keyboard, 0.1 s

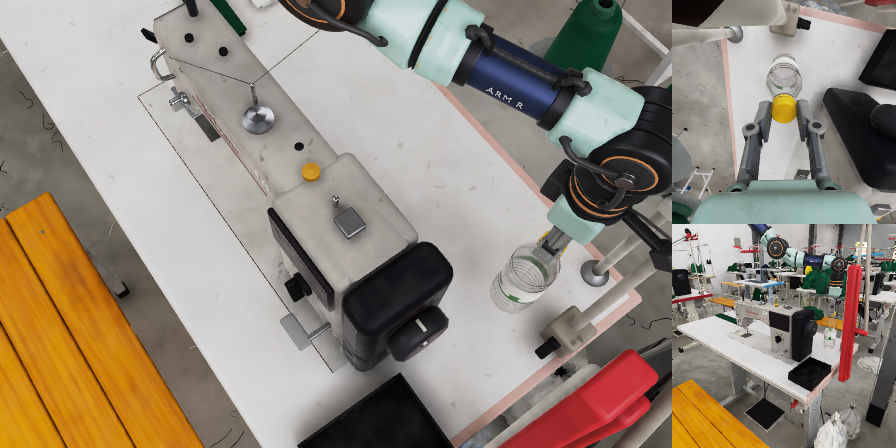R 261 723 281, 0 100 0, -67 0 -74, 30. Base. Camera 1705, 0 92 39, 100 0 0

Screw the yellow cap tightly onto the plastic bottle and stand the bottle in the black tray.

> a2 f3 w1 x30
